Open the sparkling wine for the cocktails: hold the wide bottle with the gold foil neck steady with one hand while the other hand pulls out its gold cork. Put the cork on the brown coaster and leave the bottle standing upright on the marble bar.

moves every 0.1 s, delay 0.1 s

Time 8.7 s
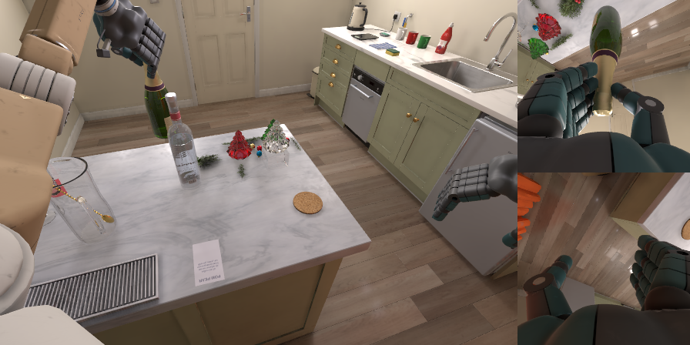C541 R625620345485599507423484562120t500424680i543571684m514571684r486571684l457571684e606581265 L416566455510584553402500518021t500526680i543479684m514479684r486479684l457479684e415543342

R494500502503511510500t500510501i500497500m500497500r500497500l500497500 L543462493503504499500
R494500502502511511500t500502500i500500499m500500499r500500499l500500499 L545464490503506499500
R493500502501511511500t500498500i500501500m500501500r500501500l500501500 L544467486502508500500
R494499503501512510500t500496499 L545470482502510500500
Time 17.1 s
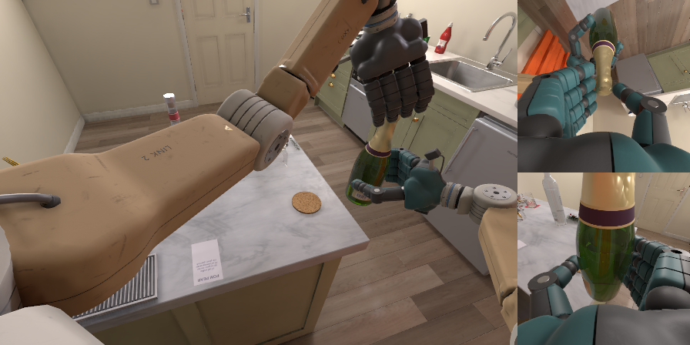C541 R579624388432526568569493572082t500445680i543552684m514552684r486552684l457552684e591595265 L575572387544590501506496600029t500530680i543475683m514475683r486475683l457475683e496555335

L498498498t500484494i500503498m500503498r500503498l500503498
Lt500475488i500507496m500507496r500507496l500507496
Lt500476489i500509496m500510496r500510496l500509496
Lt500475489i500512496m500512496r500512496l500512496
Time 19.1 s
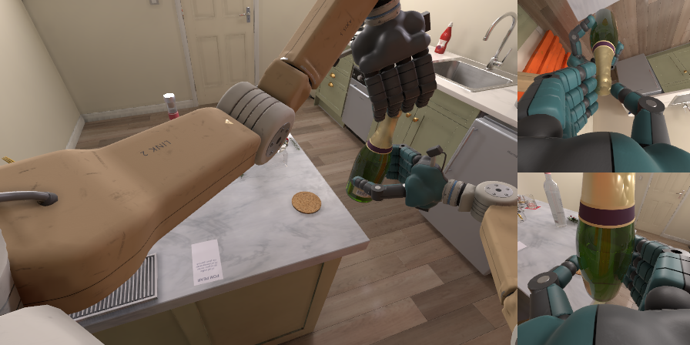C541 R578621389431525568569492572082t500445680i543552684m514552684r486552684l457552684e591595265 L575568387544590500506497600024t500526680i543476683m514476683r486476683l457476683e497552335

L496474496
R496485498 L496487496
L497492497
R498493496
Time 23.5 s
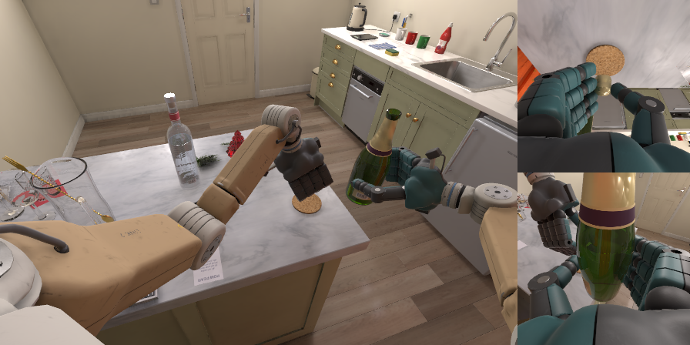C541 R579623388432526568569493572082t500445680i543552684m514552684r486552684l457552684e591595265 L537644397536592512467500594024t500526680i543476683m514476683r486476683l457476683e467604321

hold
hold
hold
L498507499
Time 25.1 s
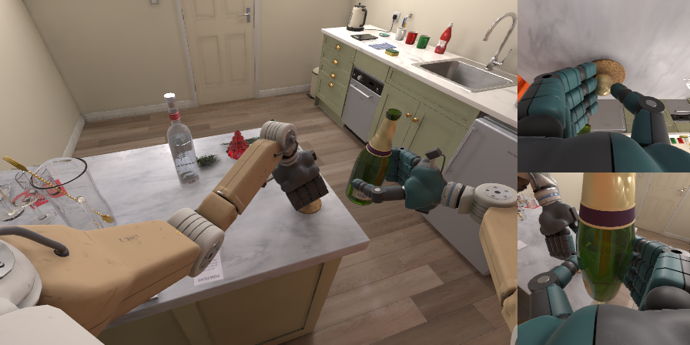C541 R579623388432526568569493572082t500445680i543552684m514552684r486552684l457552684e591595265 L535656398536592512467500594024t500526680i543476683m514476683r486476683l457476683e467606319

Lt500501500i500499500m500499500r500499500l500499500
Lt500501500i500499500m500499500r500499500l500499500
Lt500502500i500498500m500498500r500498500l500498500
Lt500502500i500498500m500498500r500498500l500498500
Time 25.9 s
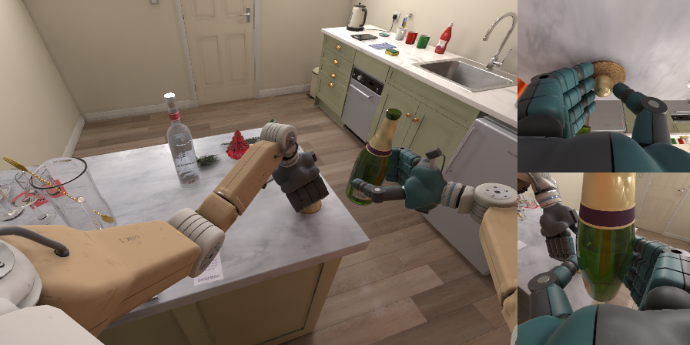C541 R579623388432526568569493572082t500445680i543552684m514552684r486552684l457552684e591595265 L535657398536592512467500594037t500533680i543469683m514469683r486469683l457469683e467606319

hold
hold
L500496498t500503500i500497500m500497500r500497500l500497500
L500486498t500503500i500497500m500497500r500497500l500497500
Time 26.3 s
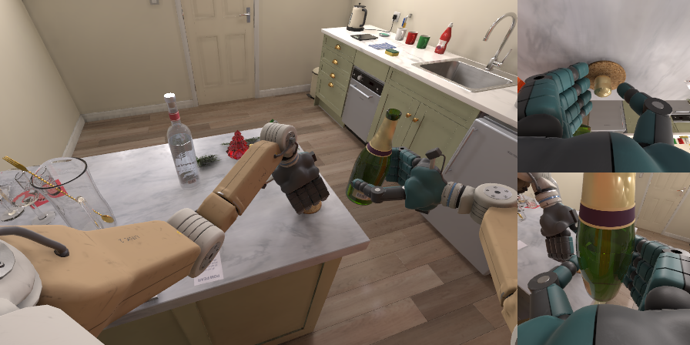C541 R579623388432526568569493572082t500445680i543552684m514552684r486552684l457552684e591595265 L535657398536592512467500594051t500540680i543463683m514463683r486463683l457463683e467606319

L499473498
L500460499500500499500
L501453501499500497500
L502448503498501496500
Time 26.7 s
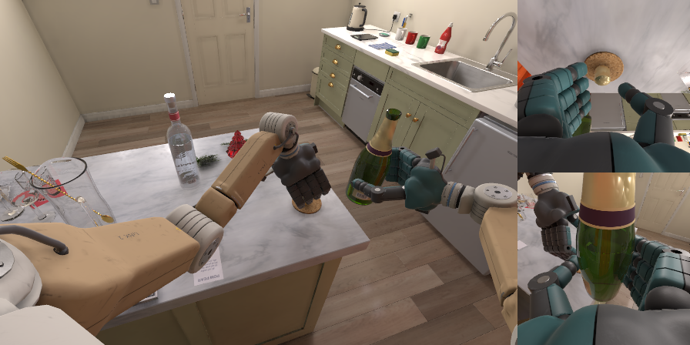C541 R579623388432526568569493572082t500445680i543552684m514552684r486552684l457552684e591595265 L536644398538592513467501594056t500542680i543460683m514460683r486460683l457460683e466603323

L502447505498502495500
L503446504498503495500
L502446503499504496500
L503445502500505496500
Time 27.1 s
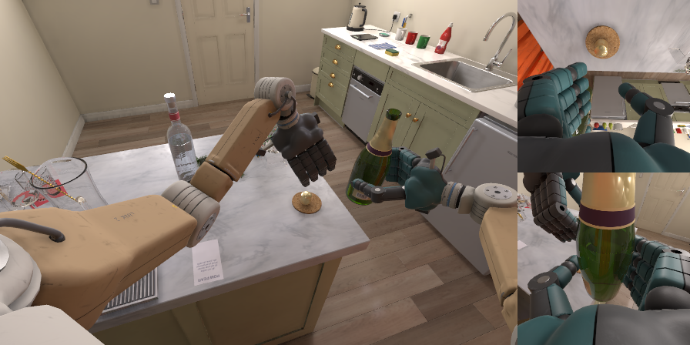C541 R579623388432526568569493572082t500445680i543552684m514552684r486552684l457552684e591595265 L537624401544589510469505595057t500543680i543460683m514460683r486460683l457460683e464595330

L503446500501505497500
L504446499502505498500
L505446498503506498500
L506446497504507498500
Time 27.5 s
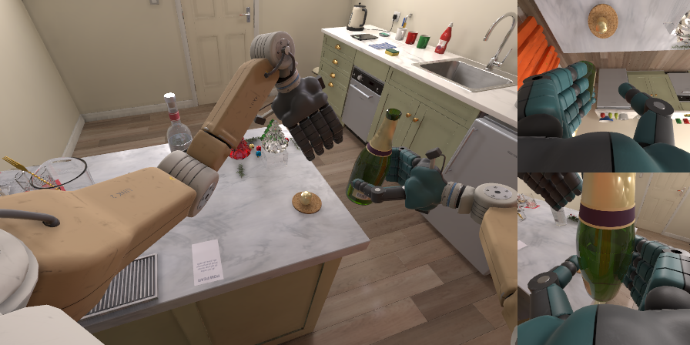C541 R579623388432526568569493572082t500445680i543552684m514552684r486552684l457552684e591595265 L539601402548587508476505597057t500543680i543460683m514460683r486460683l457460683e465583337

L508447496505508499500
L512447494505508499500
L516449493505508499500
L523452490506509500500
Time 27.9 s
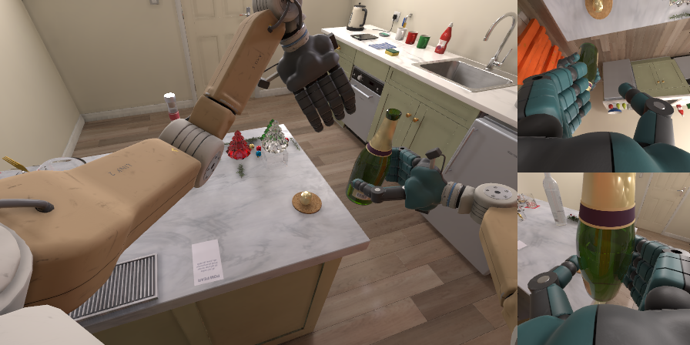C541 R579623388432526568569493572082t500445680i543552684m514552684r486552684l457552684e591595265 L543578402551586507488499599057t500543680i543460683m514460683r486460683l457460683e468570343

L530458486505509500500
L538469482503508500500
L543482479500506500500
L543494477498504500500
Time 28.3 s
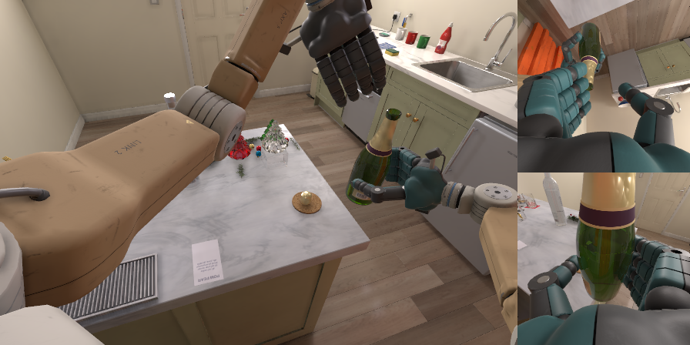C541 R579623388432526568569493572082t500445680i543552684m514552684r486552684l457552684e591595265 L555560397552585506501493600057t500543680i543460683m514460683r486460683l457460683e480556343

L539502477496502500500
L528506481496501500500
L519505484496501500500
L508503491
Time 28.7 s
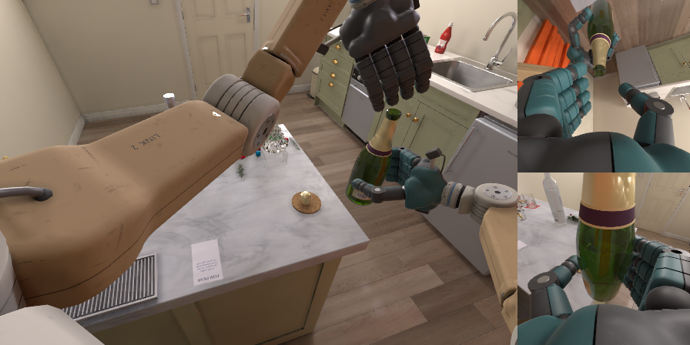C541 R578623388432526568569494572082t500445680i543552684m514552684r486552684l457552684e590595265 L572561389551586499506498600057t500543680i543460683m514460683r486460683l457460683e492551338

L500499496
hold
hold
L498507498
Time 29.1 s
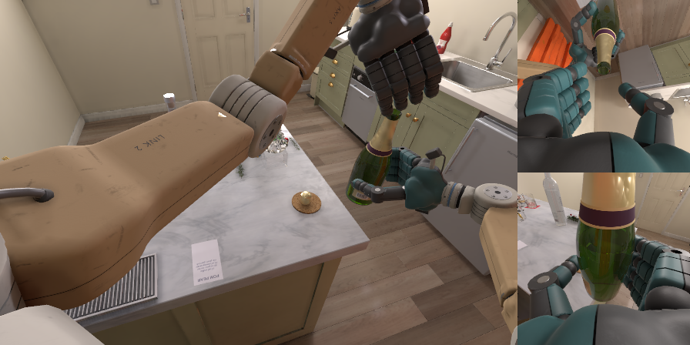C541 R579623388432526568569493572082t500445680i543552684m514552684r486552684l457552684e591595265 L575562387551586497506500600057t500543680i543460683m514460683r486460683l457460683e494550337

L499515498
L499522498
L499523498t500498500i500503500m500503500r500503500l500503500
L499521499t500492500i500508500m500508500r500508500l500508500
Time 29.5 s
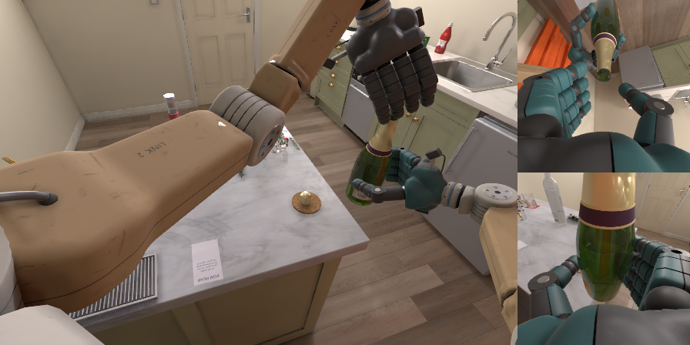C541 R579623388432526568569493572082t500445680i543552684m514552684r486552684l457552684e591595265 L575568387551586497506500600057t500543680i543460683m514460683r486460683l457460683e493555337

L498517499t500488500i500512500m500512500r500512500l500512500
L498512498t500488500i500512500m500512500r500512500l500512500
L499507497t500488500i500512500m500512500r500512500l500512500
L499503497t500489500i500512500m500512500r500512500l500512500
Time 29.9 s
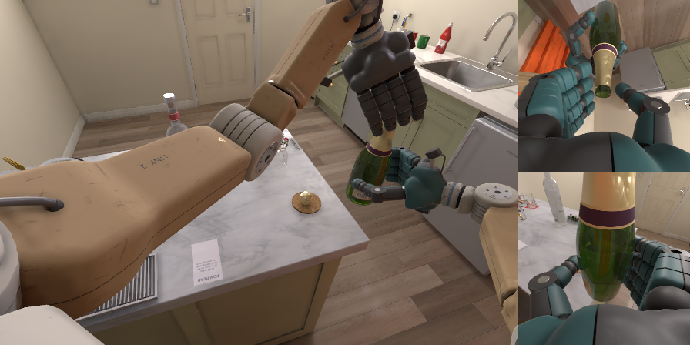C541 R579623388432526568569493572082t500445680i543552684m514552684r486552684l457552684e591595265 L575577387552586497506500600038t500534680i543470683m514470683r486470683l457470683e492562336

Lt500489500i500505500m500505500r500505500l500505500
Lt500499500i500505500m500505500r500501500l500505500
Lt500496498i500502499m500502499r500502499l500502499
Lt500486494i500507497m500507497r500507497l500507497
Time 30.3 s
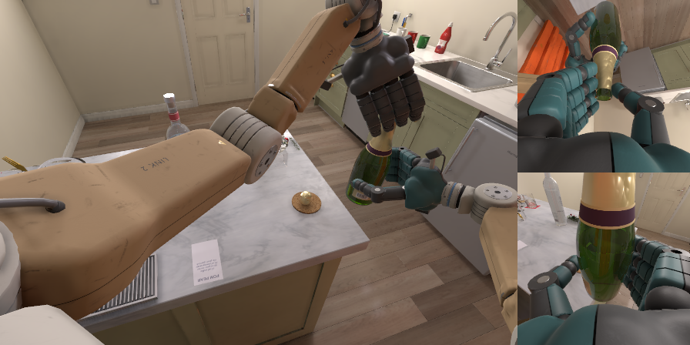C541 R579623388432526568569494572082t500445680i543552684m514552684r486552684l457552684e591595265 L576579387552586497506500600023t500527681i543478684m514478684r486478684l457478684e492562335

Lt500475490i500510496m500510496r500510496l500510496
Lt500474489i500511496m500511496r500511496l500511496
hold
R498495496 Lm500511496r500511496
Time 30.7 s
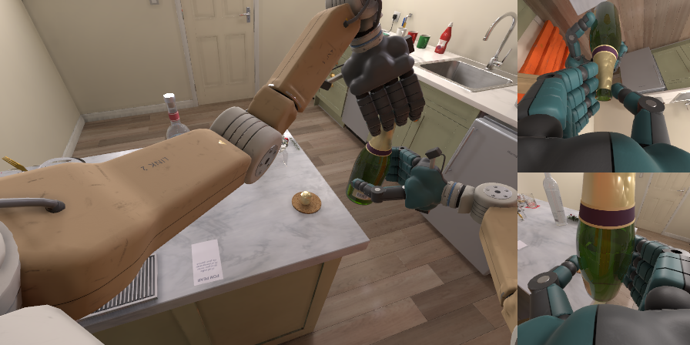C541 R579623388432526568569493572082t500445680i543552684m514552684r486552684l457552684e591595265 L575579387551586497506500600020t500526679i543480683m514480683r486480683l457480683e492562335

hold
hold
hold
L498497497
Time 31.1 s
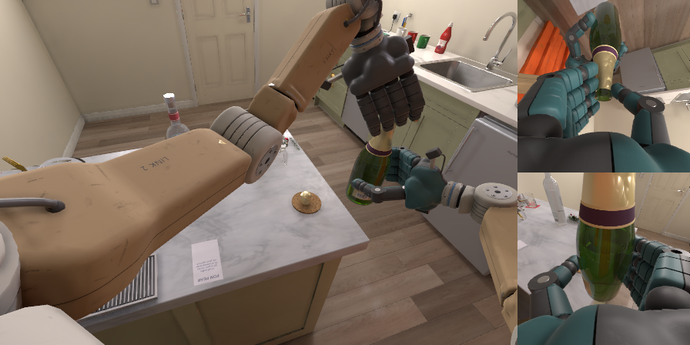C541 R579623388432526568569493572082t500445680i543552684m514552684r486552684l457552684e591595265 L575579387551586496506500600020t500526679i543480683m514480683r486480683l457480683e492562335

L497496497
hold
L498497498
hold
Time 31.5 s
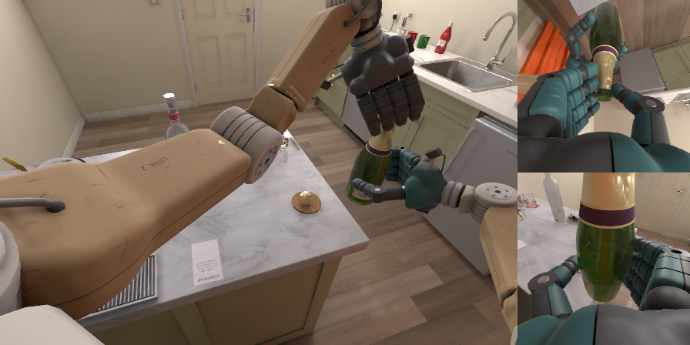C541 R578623388432526568569493572082t500445680i543552684m514552684r486552684l457552684e591595265 L575579387551586497506500600020t500526679i543480683m514480683r486480683l457480683e492562335

hold
hold
hold
hold
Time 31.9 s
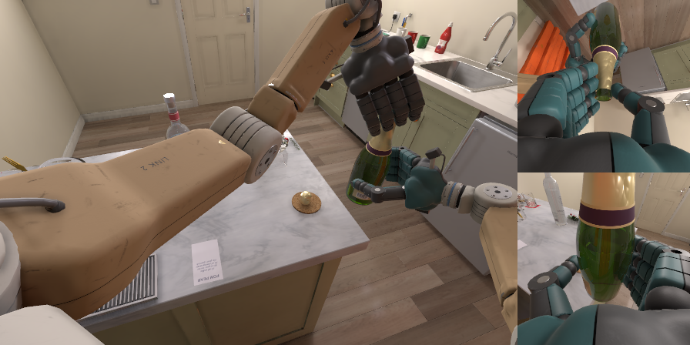C541 R579623388432526568569493572082t500445680i543552684m514552684r486552684l457552684e591595265 L575579387551586496506500600020t500526679i543480683m514480683r486480683l457480683e492562335

hold
hold
hold
hold
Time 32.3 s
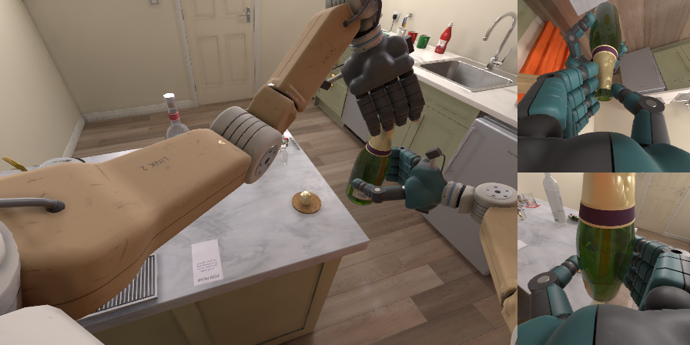C541 R579623388432526568569493572082t500445680i543552684m514552684r486552684l457552684e591595265 L575579387551586496506500600020t500526679i543480683m514480683r486480683l457480683e492562335

hold
hold
hold
hold
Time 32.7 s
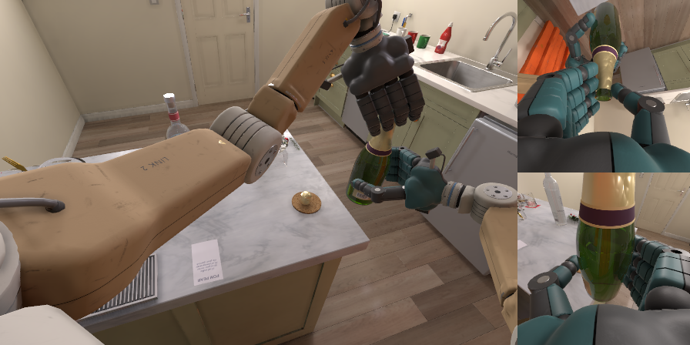C541 R579623388432526568569493572082t500445680i543552684m514552684r486552684l457552684e591595265 L575579387551586496506500600020t500526679i543480683m514480683r486480683l457480683e492562335

hold
hold
hold
hold
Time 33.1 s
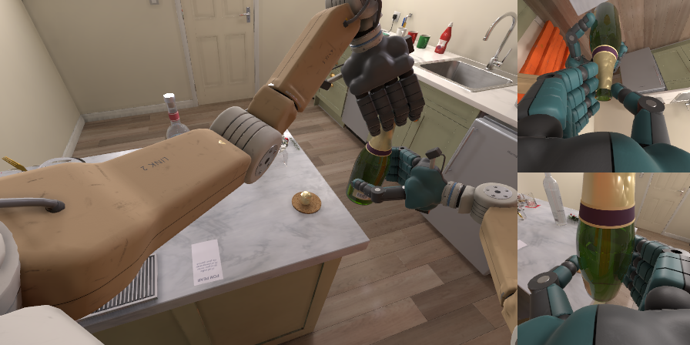C541 R579623388432526568569493572082t500445680i543552684m514552684r486552684l457552684e591595265 L575579387551586496506500600020t500526679i543480683m514480683r486480683l457480683e492562335

L498493497
L498491497
L498491497
hold
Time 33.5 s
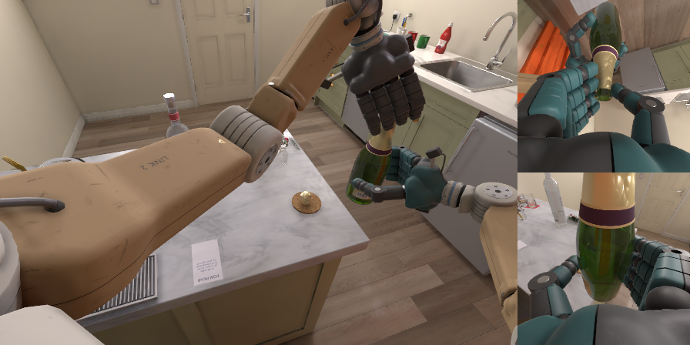C541 R578622388432526568569493572082t500445680i543552684m514552684r486552684l457552684e591595265 L575578387551586496506500600020t500526679i543480683m514480683r486480683l457480683e492562335

hold
R498500496t500523497i500490499m500490499r500490499l500490499
Rt500508500i500497500m500497500r500497500l500497500
Rt500499500i500501500m500501500r500501500l500501500
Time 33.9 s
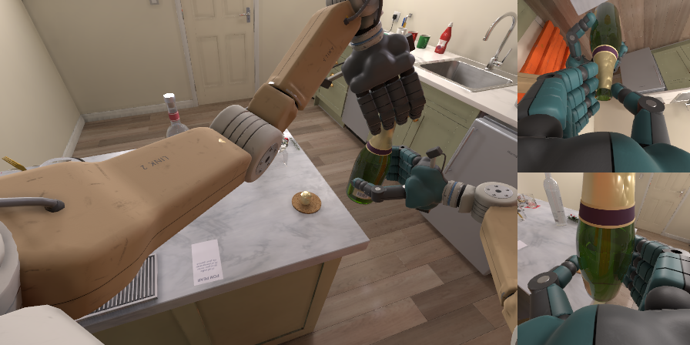C541 R579622388432526568569493572082t500445680i543552684m514552684r486552684l457553684e591595265 L575578387551586496506500600020t500526679i543480683m514480683r486480683l457480683e492562336

Rt500499500i500501500m500501500r500501500l500501500
R497498496t500498500i500502500m500502500r500502500l500502500
Rt500498500i500502500m500502500r500502500l500503500
Rt500494500i500506500m500505500r500506500l500506500
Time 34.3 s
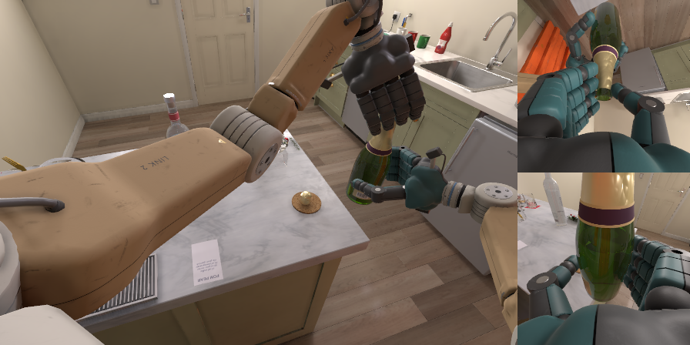C541 R579623388432526568569493572086t500442680i543554684m514554684r486554684l457554684e591595265 L575578387551586496506500600020t500526679i543480683m514480683r486480683l457480683e492562335

Rt500490500i500508500m500508500r500508500l500510500
Rt500492500l500508500
Rt500495500l500504500
hold
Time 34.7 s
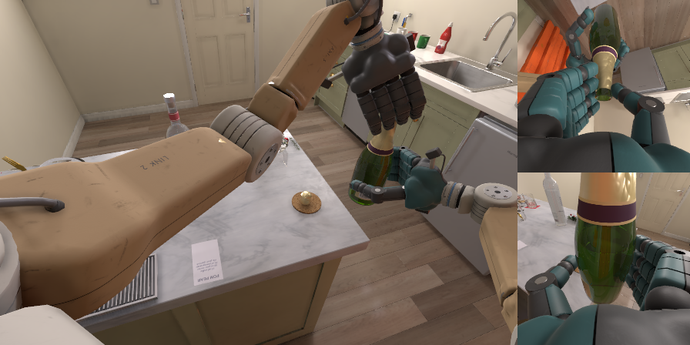C541 R579623388432526568569493572100t500436680i543561684m514561684r486561684l457561684e591595265 L575578387551586496506501600020t500526679i543480683m514480683r486480683l457480683e492562336

hold
R498497495t500497500i500503500m500503500r500503500l500503500
R503497491t500492500i500509500m500509500r500509500l500509500
R509496486t500489500i500511500m500511500r500511500l500511500
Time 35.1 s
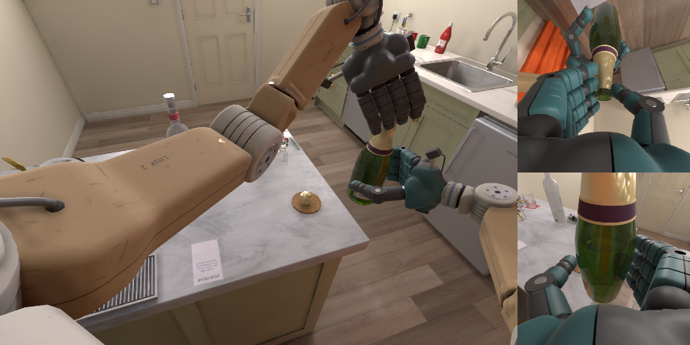C541 R579623388432526568569493572103t500434680i543563684m514563684r486563684l457563684e591595265 L575578387551586496506501600020t500526679i543480683m514480683r486480683l457480683e492562335

R516495479
R522495473 L497493498
R526494470 L493487501501498499500
R527492470 L488480505501497499500
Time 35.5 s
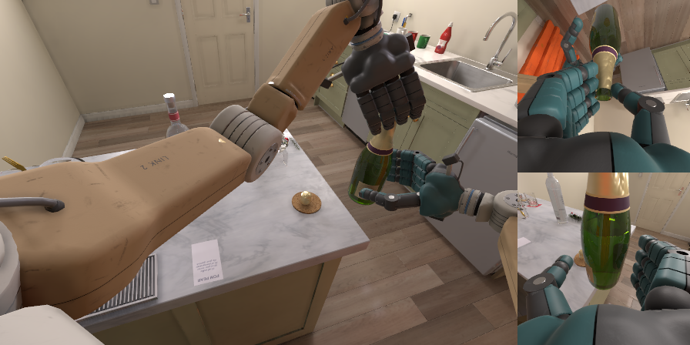C541 R586622380432526568570493572122t500425680i543573684m514573684r486573684l457573684e595599258 L575578387551586496506501600020t500526679i543480683m514480683r486480683l457480683e492562336

R524487472 L482473510500496499500
R521483475 L475465515500495499500
R516482481 L470460518501493498500
R511485486 L466459520501491498500
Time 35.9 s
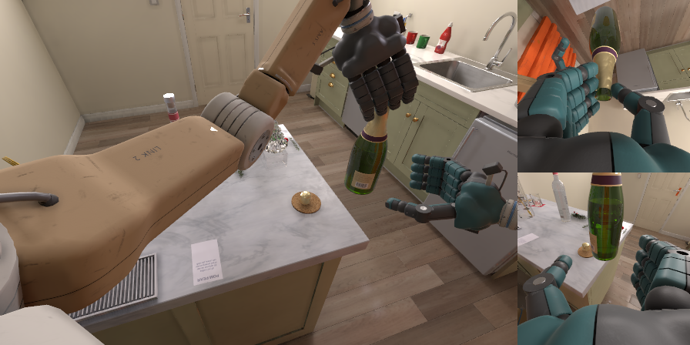C541 R598618369432526569570493572124t500424680i543573684m514573684r486573684l457573684e602602248 L569569393552585499500501600020t500526679i543480683m514480683r486480683l457480683e488556339

R504490492 L464461521501489498500
L464461521501488498500
R498497499 L462462521501488498500
L461464521501487499500
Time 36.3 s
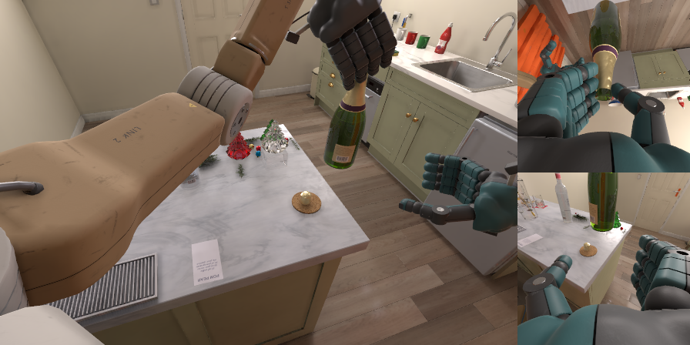C541 R602614365432526568569494572124t500424680i543573684m514573684r486573684l457573684e605601246 L555553403554584508484500599020t500526679i543480683m514480683r486480683l457480683e480548345

L460467521501486499500
L460468521501485499500
L458470521501484499500
L457472521501483499500
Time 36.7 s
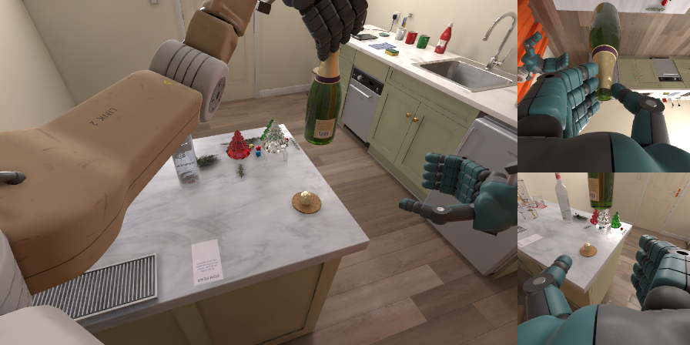C541 R602614365432526568569493572124t500424680i543573684m514573684r486573684l457573684e606601246 L538540414551583520463501593020t500526679i543480683m514480683r486480683l457480683e471540348

R499498497 L456475521501482499500
L455478520502482499500
L455481520502482499500
L455483520501482499500
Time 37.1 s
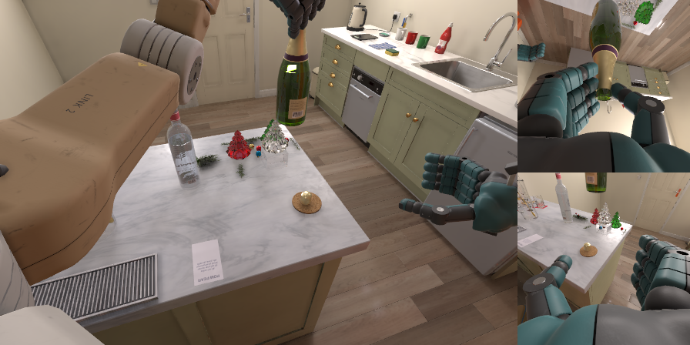C541 R602614365432526568569493572124t500424680i543573684m514573684r486573684l457573684e606601245 L519532425545583533440501580020t500526679i543480683m514480683r486480683l457480683e462534349

L454487518501482500500
L453490517502482500500
L453493517501483500500
L452495517501484500500
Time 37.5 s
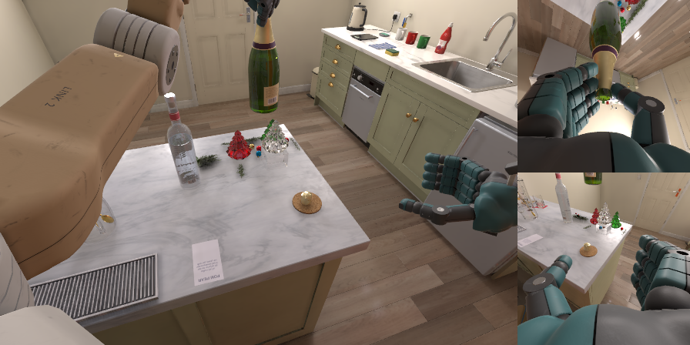C541 R602614365432526568569493572124t500424680i543573684m514573684r486573684l457573684e606601245 L499528435535583544420501561020t500526679i543480683m514480683r486480683l457480683e454531350

L452499515501485501500
L453503513501486501500
L453506512501487500500
L453508511501489500500
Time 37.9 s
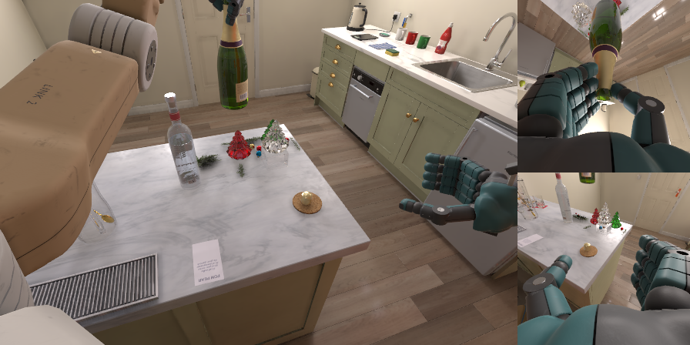C541 R602614365432526568569493572124t500424680i543573684m514573684r486573684l457573684e606601245 L477531444523583550409501541020t500526679i543480683m514480683r486480683l457480683e446530349

L453510509501490501500
L452513506500491501500
L453515504500493500500
L454517502500495500500
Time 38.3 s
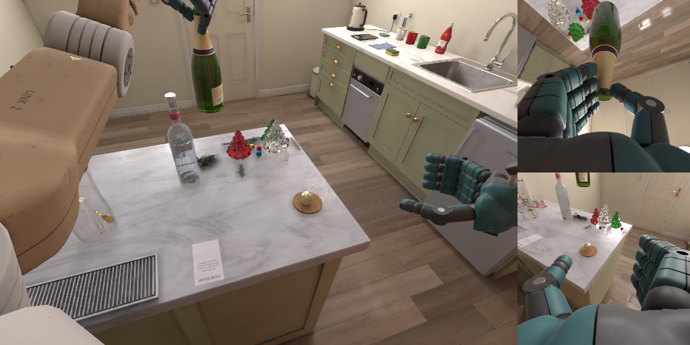C541 R602614365432526568569493572124t500424680i543573684m514573684r486573684l457573684e607601245 L453539451514584553403501525020t500526679i543480683m514480683r486480683l457480683e434533348

L455519500500496501500
L455521499500496501500
L456522497
L456524494
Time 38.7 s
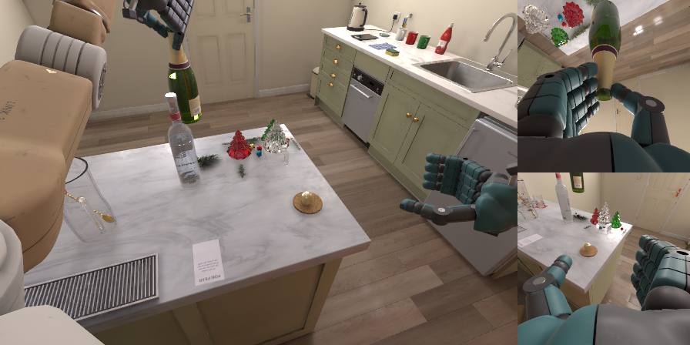C541 R603614365432526568569493572124t500424680i543573684m514573684r486573684l457573684e607601245 L435549452511585552402501519020t500526679i543480683m514480683r486480683l457480683e426537346

L457525492500499501500
L457525490
L459525489500500500500
L459526487500501500500
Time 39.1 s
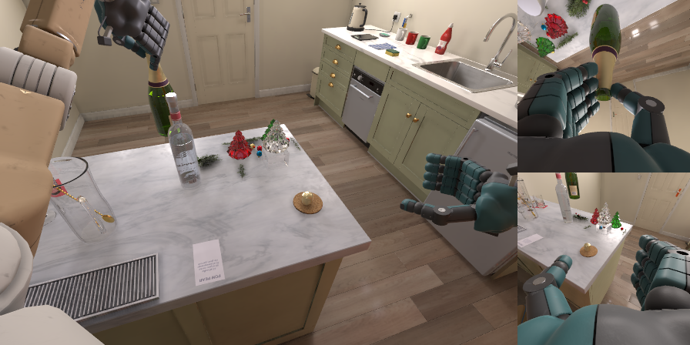C541 R603614365432526568569493572124t500424680i543573684m514573684r486573684l457573684e608601245 L416563451510585552402500518020t500526679i543480683m514480683r486480683l457480683e413543341

L461527486500501500500
L464525485500501500500
L469521485500501501500
R501498498 L474516486500501501500
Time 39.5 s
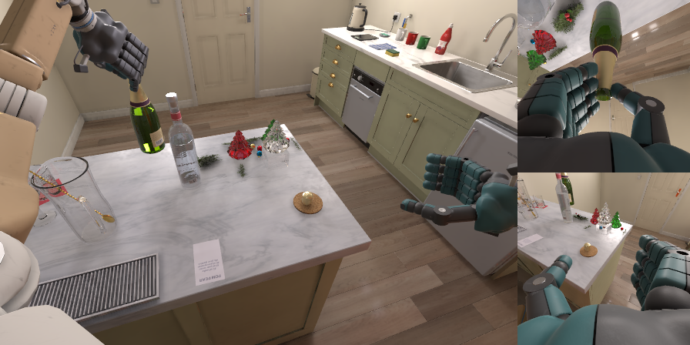C541 R603614365432526568569493572124t500424680i543573684m514573684r486573684l457573684e608600245 L399577448511585551402501520020t500526679i543480683m514480683r486480683l457480683e402548335

L482510488
L488505490
L494499492501500500500
hold
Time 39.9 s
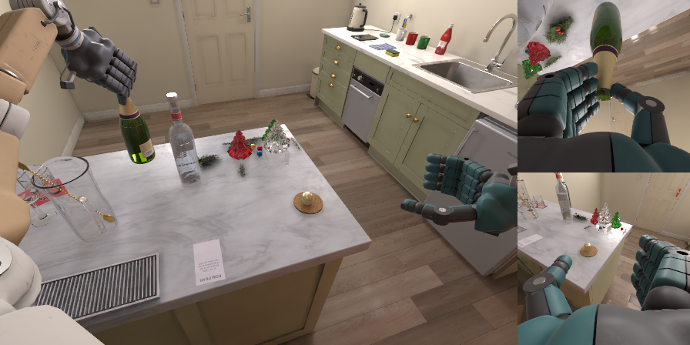C541 R603614365432526568569493572124t500424680i543573684m514573684r486573684l457573684e608600246 L390585444511586550402500521020t500526679i543480683m514480683r486480683l457480683e397550331

hold
hold
L502500495
L504506496
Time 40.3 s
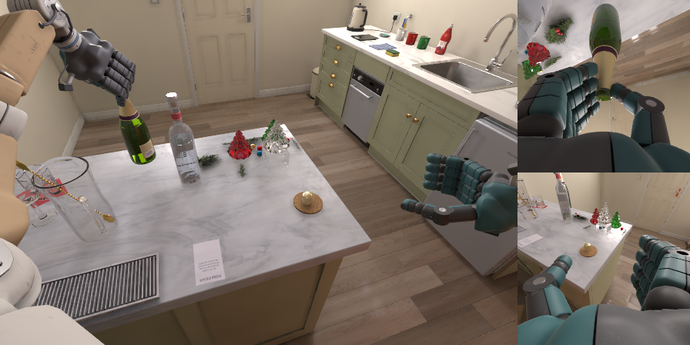C541 R603614365432526568569493572124t500424680i543573684m514573684r486573684l457573684e608600246 L389585444512586550402501521020t500526679i543480683m514480683r486480683l457480683e396550331

L504509496
L504507496
L504504495
L503501495
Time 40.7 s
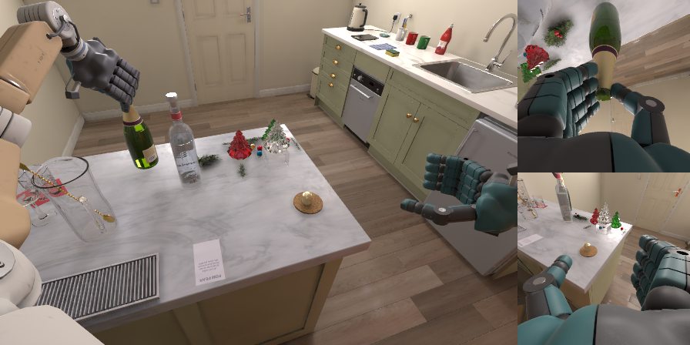C541 R603614365432526568569493572124t500424680i543573684m514573684r486573684l457573684e608600246 L391591445512586550402501521020t500526679i543480683m514480683r486480683l457480683e396553330

L500498495
L497497494t500477490m500512495r500512495
L495497493
L495496493
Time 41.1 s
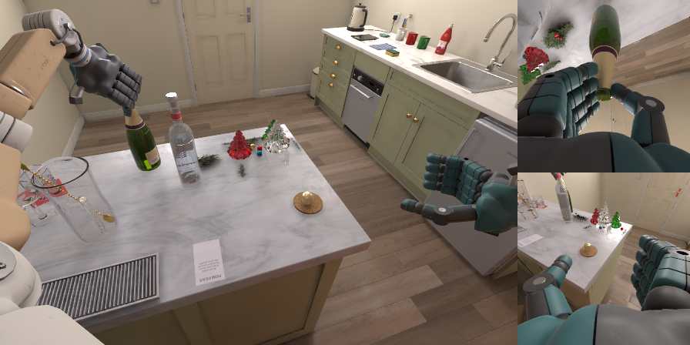C541 R603614365432526568569493572124t500424680i543573684m514573684r486573684l457573684e608600246 L390594445512586550402501521020t500526679i543480683m514480683r486480683l457480683e396555329

L497495494501500501500
hold
hold
L501495495
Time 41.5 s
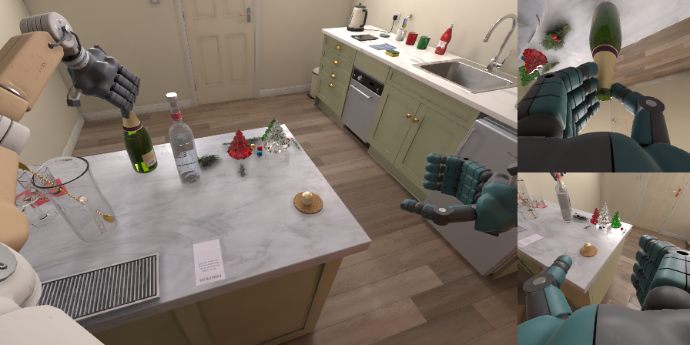C541 R603614365432526568569493572124t500424680i543573684m514573684r486573684l457573684e608600246 L389595444511586551402500522020t500526679i543480683m514480683r486480683l457480683e395555329

L501497495
L500497495
hold
hold
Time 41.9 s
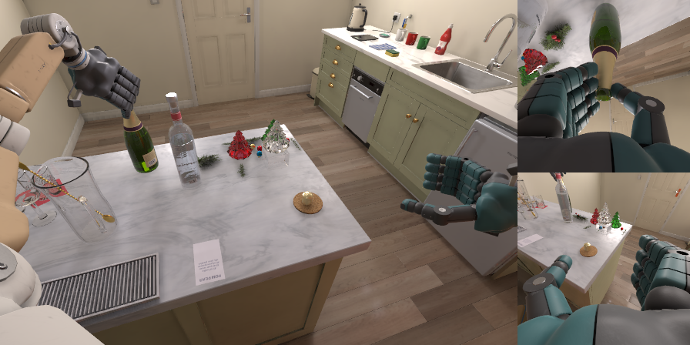C541 R603614365432526568569493572124t500424680i543573684m514573684r486573684l457573684e608600246 L389596445511585551402500522020t500526679i543480683m514480683r486480683l457480683e395555329

hold
L498500498500500500500t500488496i500505498m500506498r500506498l500505498
L495499499t500501500i500499500m500499500r500499500l500499500
hold
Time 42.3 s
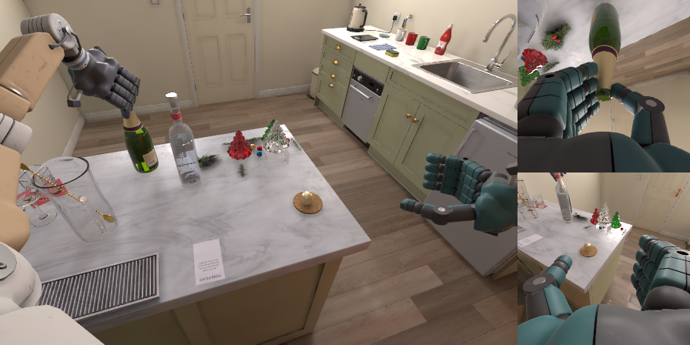C541 R603614366432526568569493572124t500424680i543573684m514573684r486573684l457573684e608600247 L388596445511585551402500522020t500526679i543480683m514480683r486480683l457480683e396555330

L500498496t500501500i500498500m500498500r500498500l500498500
Lt500501500i500498500m500498500r500498500l500498500
Lt500502500i500497500m500497500r500497500l500497500
Lt500509500i500490500m500490500r500488500l500490500
